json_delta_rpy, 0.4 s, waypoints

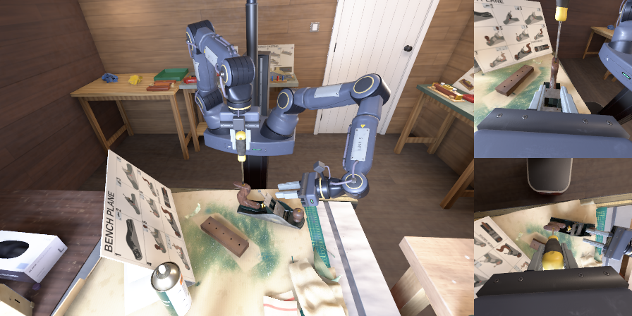R 480 61 294, 0 0 -100, -14 99 0, 32. L 498 197 136, -10 -92 -37, -99 10 0, 30. Base. Camera 1038 204 670, -77 -22 -59, -24 97 -5

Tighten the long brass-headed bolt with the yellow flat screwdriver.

{"right": {"position": {"x": 0.2, "y": 0.1, "z": -2.7}, "rotation": {"roll": -0.1, "pitch": 0.1, "yaw": -46.9}, "grip": 0.00}, "left": {"position": {"x": 0.2, "y": 0.0, "z": 0.1}}}
